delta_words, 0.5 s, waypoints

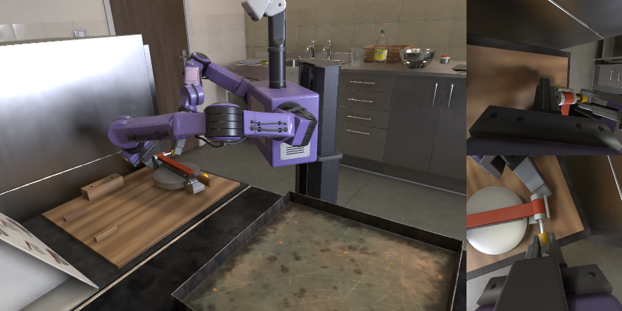R -238 419 1076, -36 88 -31, -66 0 75, 18. L -326 439 1017, 7 78 62, 65 -51 57, 0. Base. Camera 489, -2 39 92, 100 6 0

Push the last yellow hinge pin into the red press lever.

R left 24 up 1 near 20 tipaway 0 close 18 L right 6 away 6 tipaway 1 cw 1 tipright 1 B500500500
